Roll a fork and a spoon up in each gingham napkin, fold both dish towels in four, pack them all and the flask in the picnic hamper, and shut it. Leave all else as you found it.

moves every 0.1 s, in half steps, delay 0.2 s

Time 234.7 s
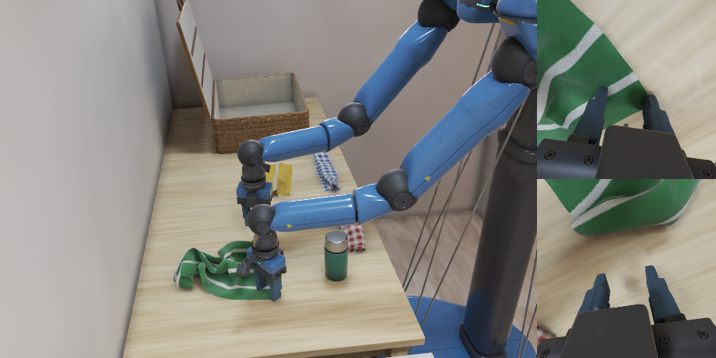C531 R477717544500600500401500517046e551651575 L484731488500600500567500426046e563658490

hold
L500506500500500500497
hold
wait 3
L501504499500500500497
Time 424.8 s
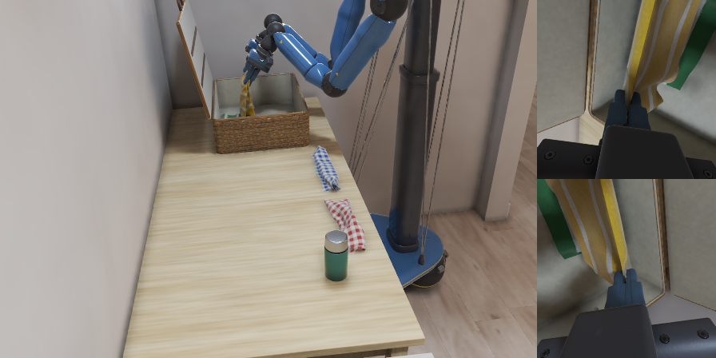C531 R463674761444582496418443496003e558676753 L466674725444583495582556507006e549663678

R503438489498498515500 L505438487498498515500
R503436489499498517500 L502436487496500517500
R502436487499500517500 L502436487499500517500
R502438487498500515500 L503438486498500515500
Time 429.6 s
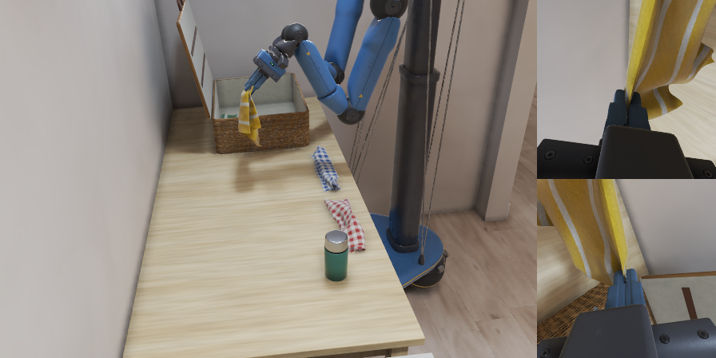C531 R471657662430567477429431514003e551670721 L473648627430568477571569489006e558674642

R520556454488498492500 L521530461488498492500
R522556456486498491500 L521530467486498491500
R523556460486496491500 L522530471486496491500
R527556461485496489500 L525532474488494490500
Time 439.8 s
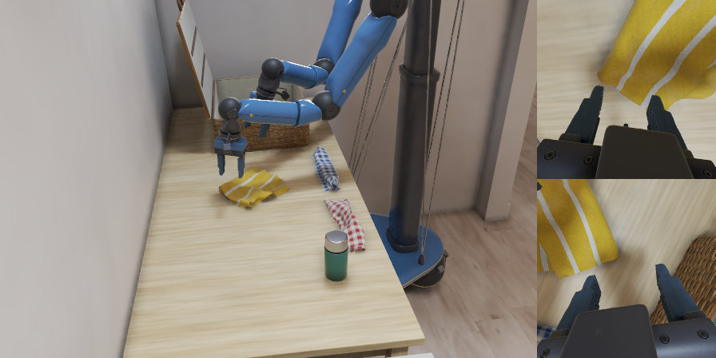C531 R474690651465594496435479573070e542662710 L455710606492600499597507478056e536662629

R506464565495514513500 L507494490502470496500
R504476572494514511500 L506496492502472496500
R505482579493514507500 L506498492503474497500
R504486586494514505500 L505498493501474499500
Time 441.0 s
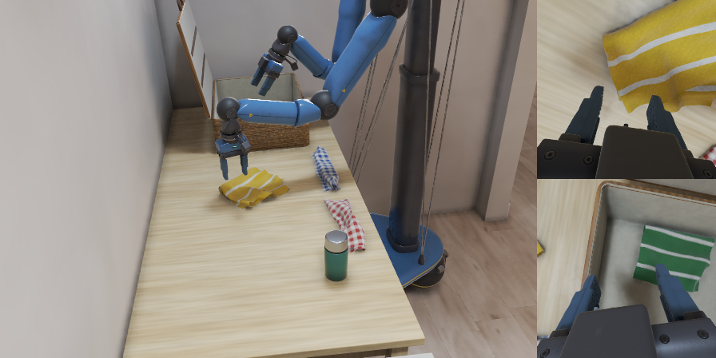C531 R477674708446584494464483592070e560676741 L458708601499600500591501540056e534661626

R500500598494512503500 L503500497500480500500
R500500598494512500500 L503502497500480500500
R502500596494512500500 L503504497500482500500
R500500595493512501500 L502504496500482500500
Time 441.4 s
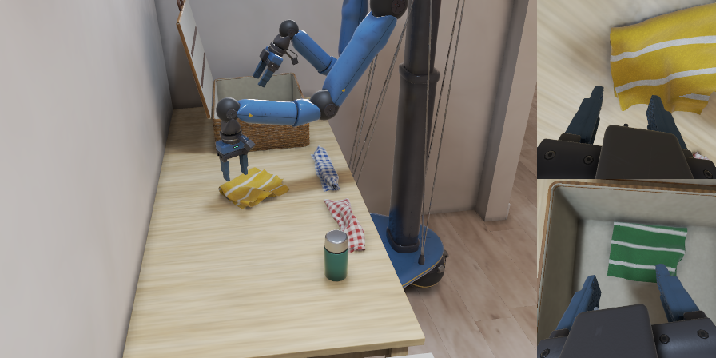C531 R477674730444582494473488596070e569678748 L459708600500600500583500555056e534660625

R499500596493512501500 L504506496500482500500
R500500598494512500500 L503508497500482500500
R500500595494512500500 L501508499500482500500
R499500588494510500500 L501508499500484500500
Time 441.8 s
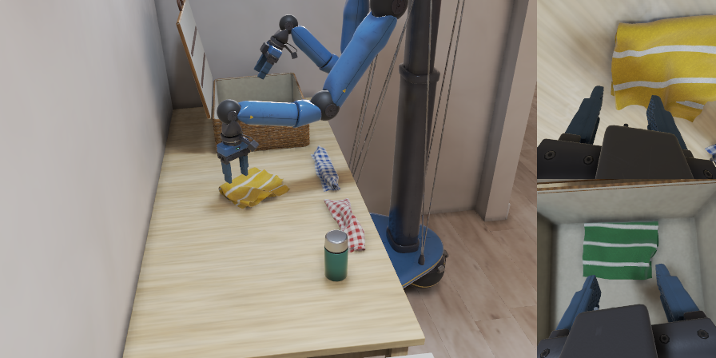C531 R478674754443582494482495598070e572678750 L460710599500600500574500568056e534661625

R498500578494510500500 L501508499500486500500
R499498564496508501500 L501506499500488500500
R499498547497506500500 L501504499500492500500
R499500525
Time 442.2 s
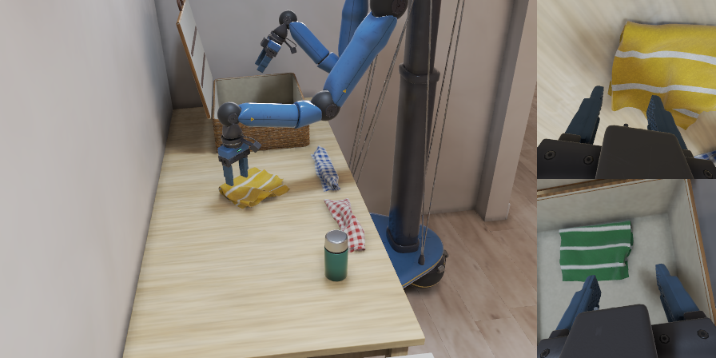C531 R477674770442582494489499599070e569678752 L460711599500600500566500575056e535661625

hold
hold
hold
hold
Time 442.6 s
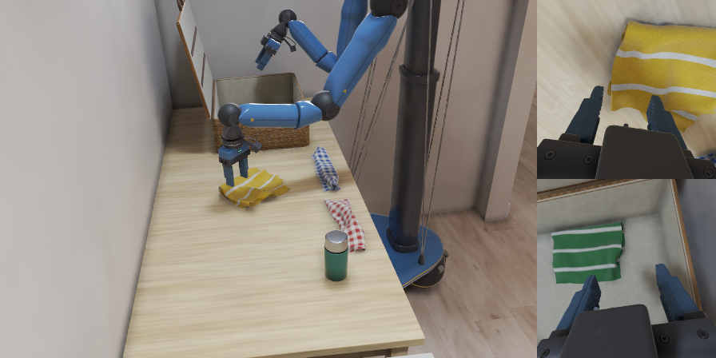C531 R477674775443582494490500600070e567677753 L460712599500600500564500576056e535661625

hold
R501500499
hold
hold
hold
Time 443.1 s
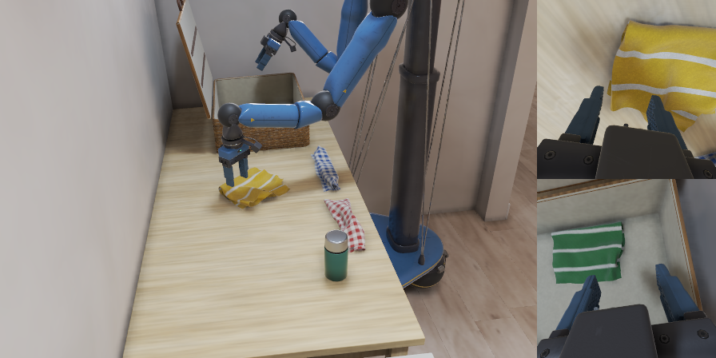C531 R477674774443582494490500600070e567677753 L460712599500600500565500576056e535661625

L499512501
L496528504501500499500
L493542507504500496500
L491552508506500497500
L491556508506502497500
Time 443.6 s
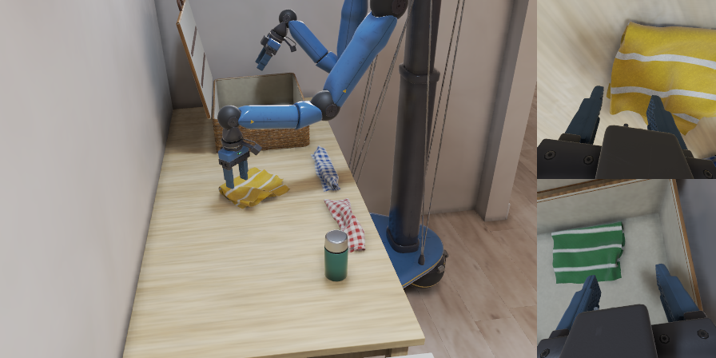C531 R477674774443582494490500600070e567677753 L459716599501600501565498576056e533660625

L491554508503502497500
L493542507503500497500
L496528504
L499512501
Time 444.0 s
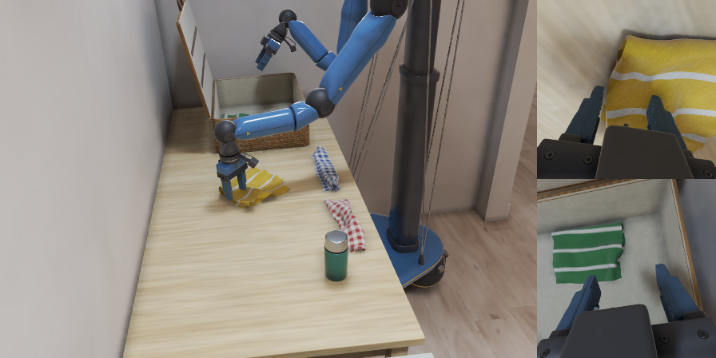C531 R477674774443582495490500600070e567677753 L457727601504600504565494576056e530657624

hold
hold
L500500500
L500502500
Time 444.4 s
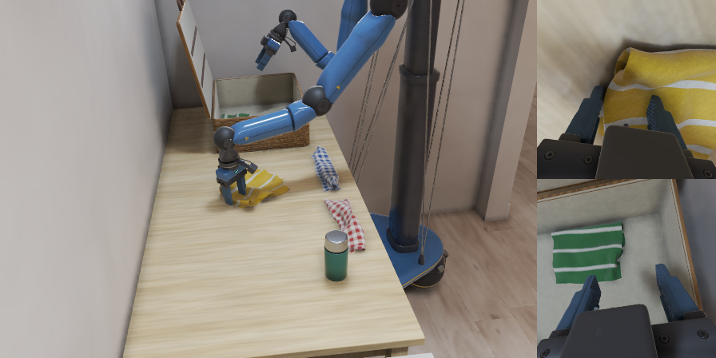C531 R477674774443582494490500600070e567677753 L457731601505600505565493576056e528656623

L500504500
L500506500
L500508500
hold
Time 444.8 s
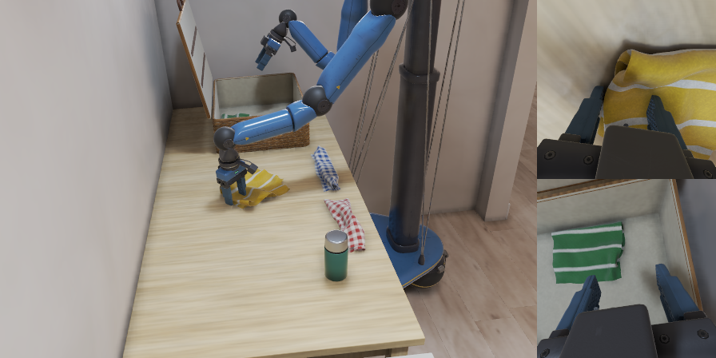C531 R477674774443582494490500600070e567677753 L457731601504600505565493576055e528656623

hold
hold
L501508501501500499497
hold
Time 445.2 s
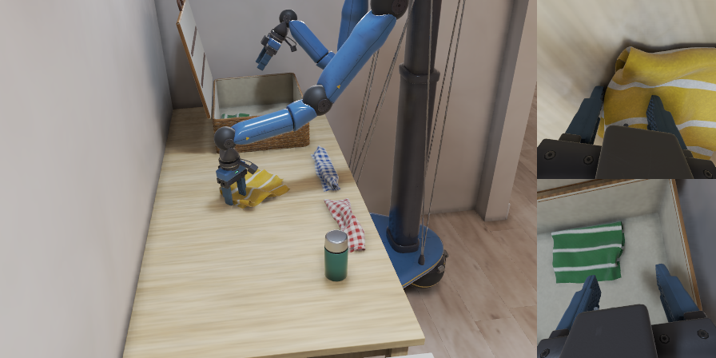C531 R478674774442582494490500600070e567677753 L457731601504600505565494576055e528655623

L500506500
hold
hold
L501506501501500499497
hold
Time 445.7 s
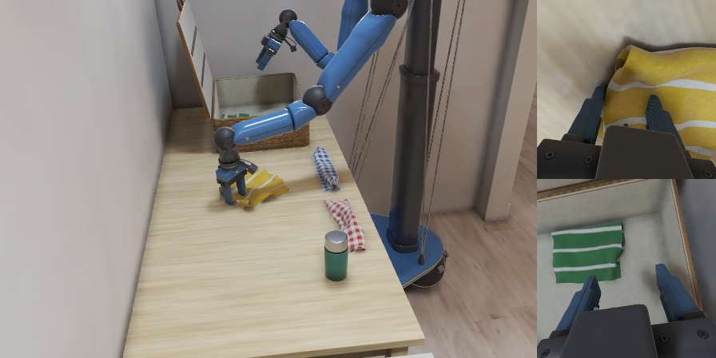C531 R477674774443582494490500600070e567677753 L457731601504600505565494576052e528655623

L503508503501500499497
hold
L503506503501500499497
hold
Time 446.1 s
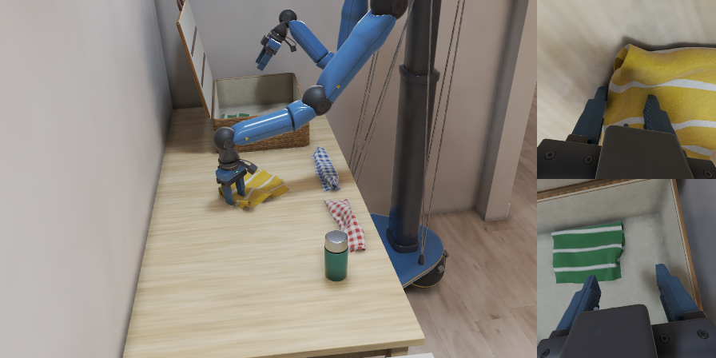C531 R477674774442582494490500600070e567677753 L456731601504600505565494576047e528655623

L501508501501500499497
hold
L503508503500500500497
hold
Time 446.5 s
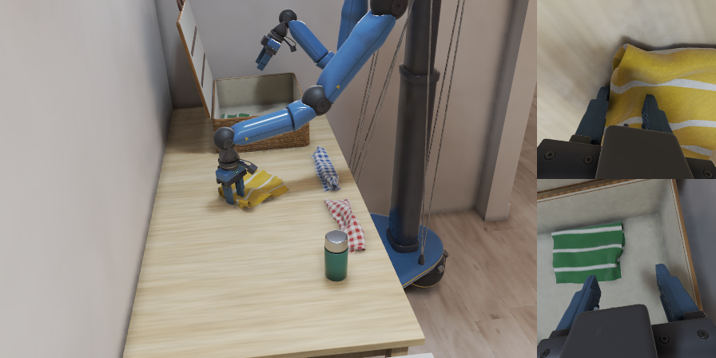C531 R477674774442582494490500600070e567677753 L456731601504600505565493576042e528655623

L501508501501502499497
hold
L500508500500500500497
hold
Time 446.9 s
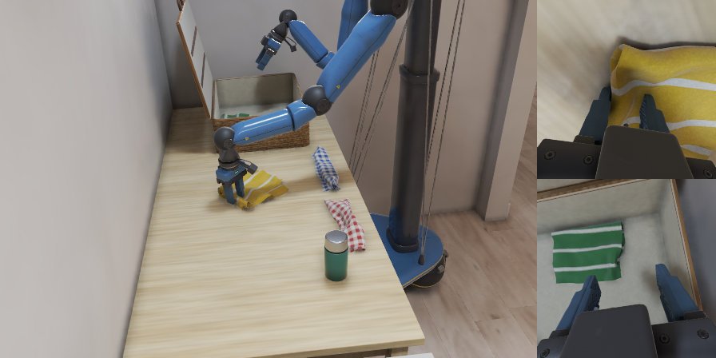C531 R478674774442582494490500600070e567677753 L457731601505600505565493576038e528655623

L503508500500500500497
hold
L501508499500500500497
hold
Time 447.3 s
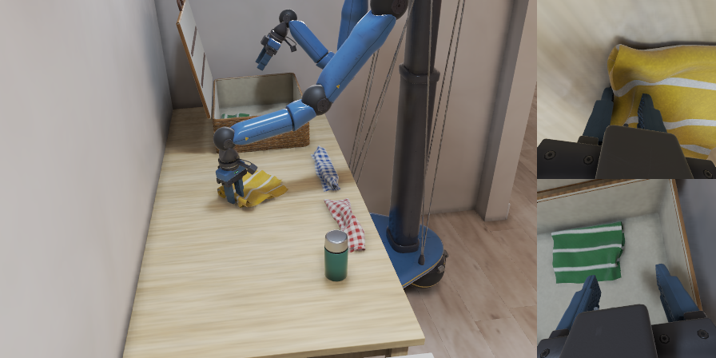C531 R478674774442582494490500600070e567677753 L457731602505600505565493575033e528655623

L500508497500500500497
hold
L500506497499500501497
hold
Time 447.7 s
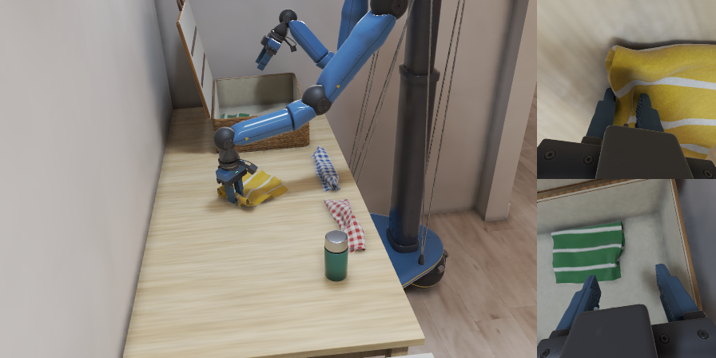C531 R478674774442582494490500600070e567677753 L457731602505600506565492575028e528655623

L501508499499500499497
hold
L501508499499498501497
hold
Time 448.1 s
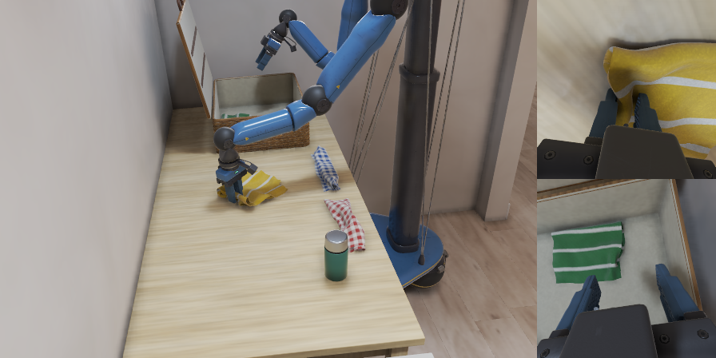C531 R478674774442582494490500600070e567677753 L457731602505600506565492575024e528655623

L501508499500500500497
hold
L501506499500500500497
hold
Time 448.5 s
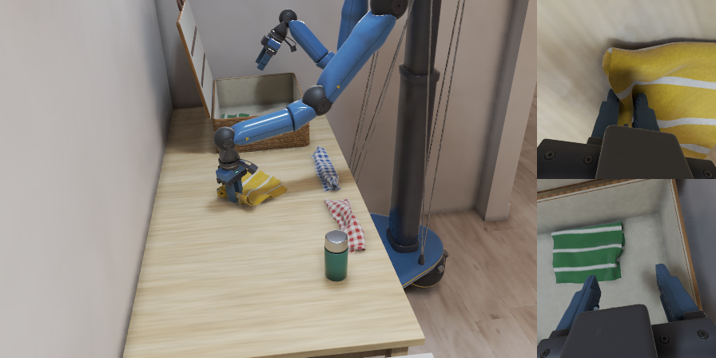C531 R478674774442582494490500600070e567677753 L457731602504600506565493576021e528655623

L501508499499500499497
hold
hold
hold
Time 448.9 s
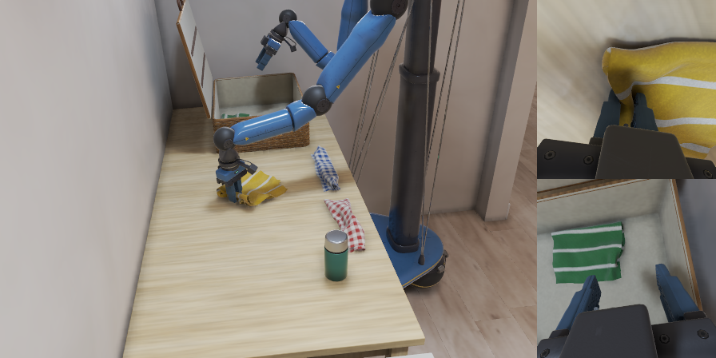C531 R477674774443582494490500600070e567677753 L457731602505600506565493575019e528655623

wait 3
L501508499500500500491
L501508499500500500491
L501508499500500500491
L501508499499500501492
L503508500500498500493
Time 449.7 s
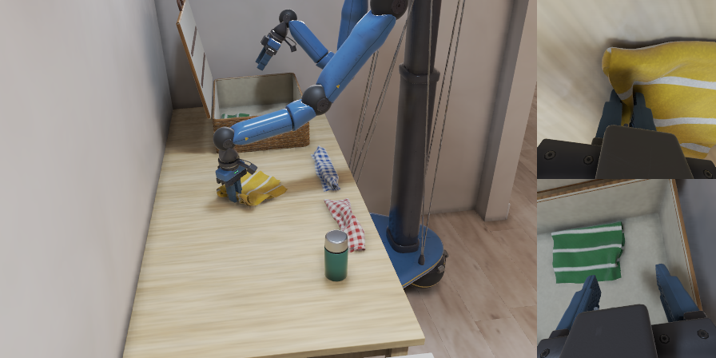C531 R478674774442582494490500600070e567677753 L456731601505600506565493575014e527655623

L503508500499498499493
L501508499499500499493
L503508500500500500494
L503508500500500500494
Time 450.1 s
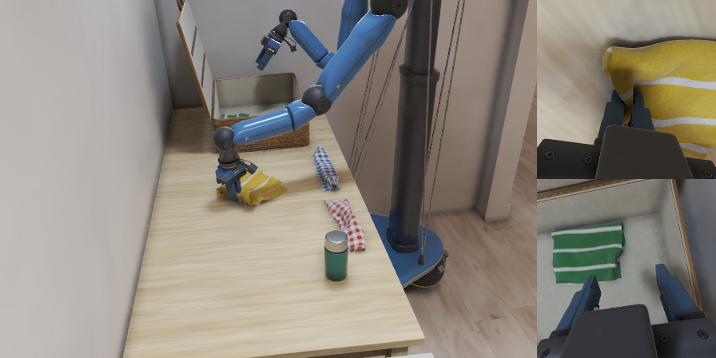C531 R477674774442582494490500600070e567677753 L456731601504600505565493576013e528655623

L503508500500500500494
hold
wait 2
L503488500496500501500
L504474502493502504500
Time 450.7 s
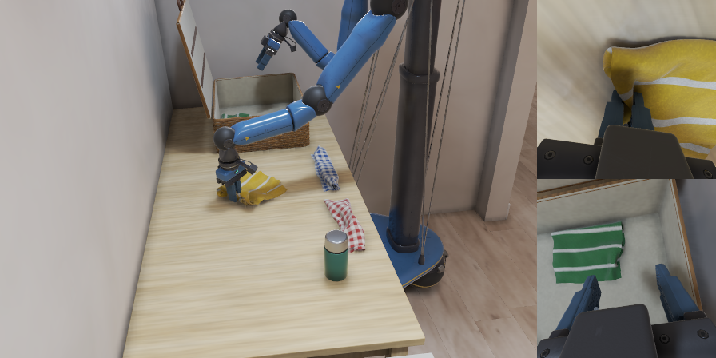C531 R477674774442582494490500600070e567677753 L456731601504600506565493576012e528655623

L507458505488502508500
L510444507487504509500
L514438512488508511500
L514440515488512511500
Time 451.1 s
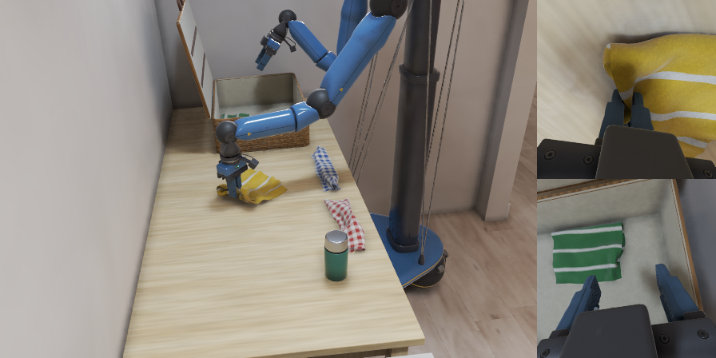C531 R477674774443582495490500600070e567677753 L457726602500600500566500575012e533660626

L516444518490516512500
L518444519490518512500
L517446522490516512500
L519448523488516511500
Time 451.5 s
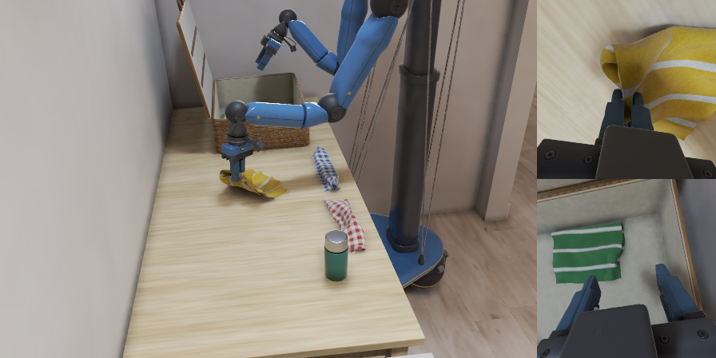C531 R477674774443582494490500600070e567677753 L460712605491599492572512569012e542666631

L517450522488518511500
L515452522491518511500
L513456520494518511500
L510458520494520511500
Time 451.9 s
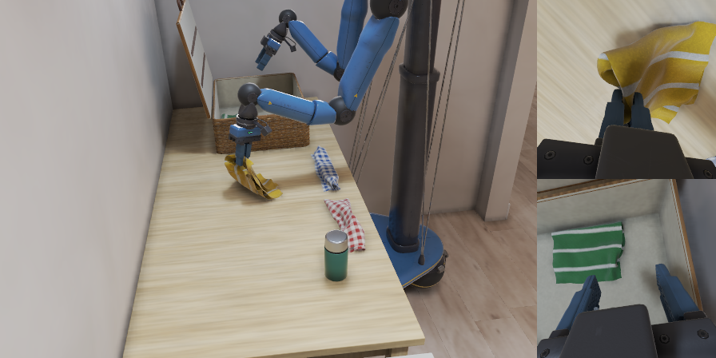C531 R477674774443582494490500600070e567677753 L464701610480597485578525557012e550670635

L509458519495520510500
L509458519495520510500
L508460520497520511500
L508462520497520511500
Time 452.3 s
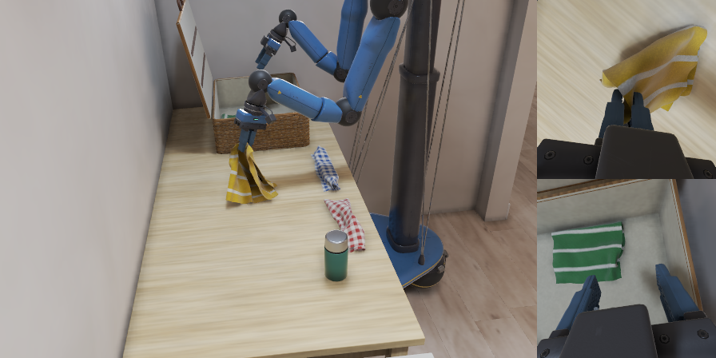C531 R477674774443582494490500600070e567677753 L467691614470594484583534544012e554672637

L506466516495518510500
L505472514495516510500
L502478511495512507500
L502484509498508504500
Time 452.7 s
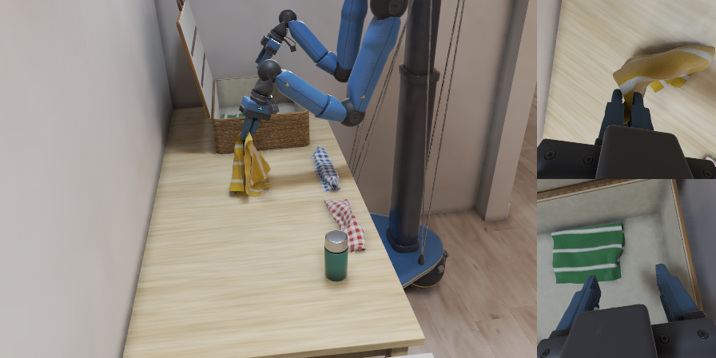C531 R477674774443582494490500600070e567677753 L468683618460591486585542530012e558674638

L501490504500506503500
hold
L500500500
hold
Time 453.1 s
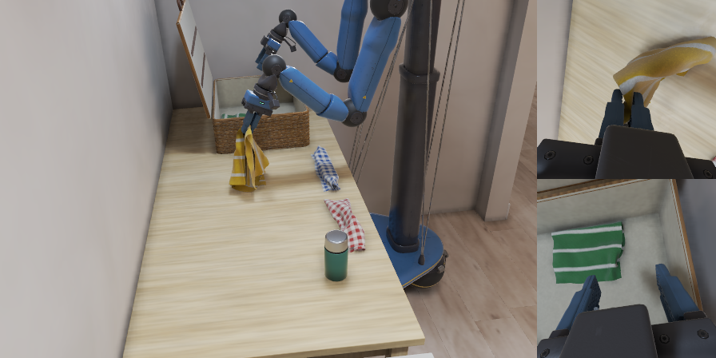C531 R477674774443582494490500600070e567677753 L469679620455589488586546523012e559674638

hold
hold
hold
L500502500
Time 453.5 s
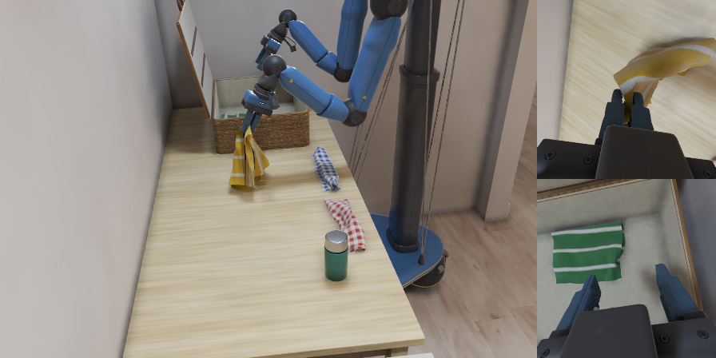C531 R477674774443582494490500600070e567677753 L469679620455589488586546523012e559674638

hold
hold
hold
hold
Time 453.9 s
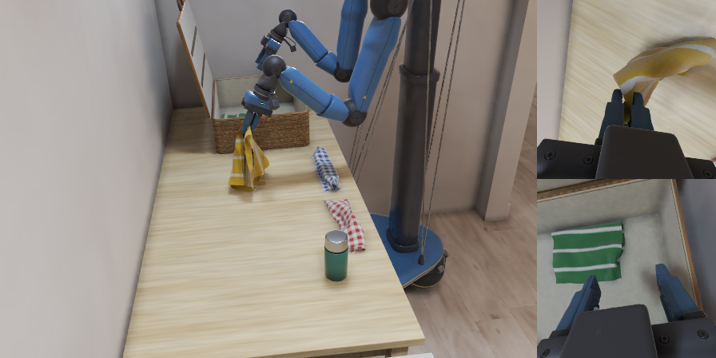C531 R477674774443582494490500600070e567677753 L469679620455589488586546523012e559674638

hold
hold
hold
hold
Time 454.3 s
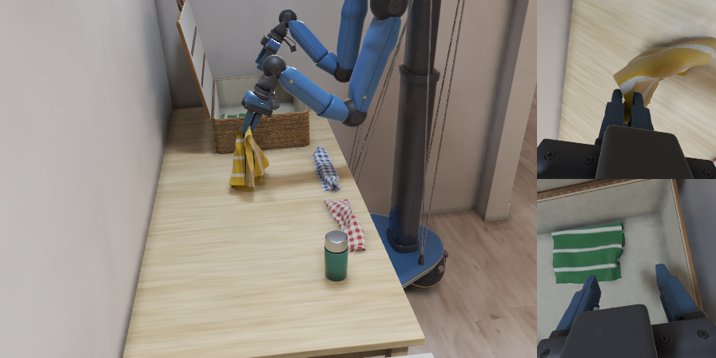C531 R477674774443582494490500600070e567677753 L469679620455589488586546523012e559674638

hold
hold
hold
L501490504494502500500
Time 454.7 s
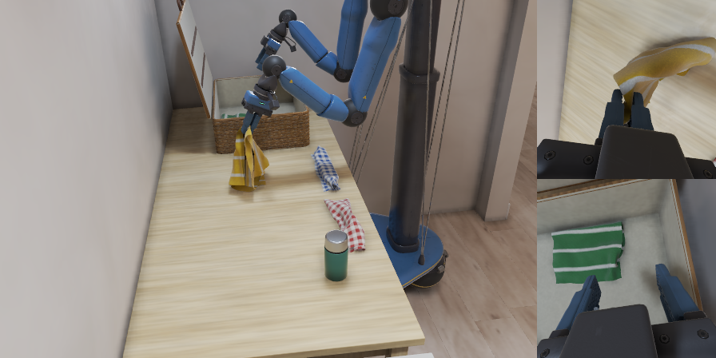C531 R477674774443582494490500600070e567677753 L469679620455589488586546523012e559674638

L502480511489504502500
L502472517484506504500
L502466520479508503500
L502464523479510503500
